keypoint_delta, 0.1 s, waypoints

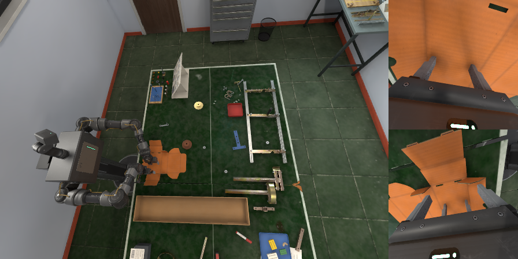R -580 1477 179, 0 100 0, -100 0 3, 110. L -564 1567 278, 0 98 -17, 100 0 -2, 79. Base. Camera 1584, -10 93 37, 99 10 0

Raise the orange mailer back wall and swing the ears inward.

R573506497500500501500500499 L499512501505499498496499499
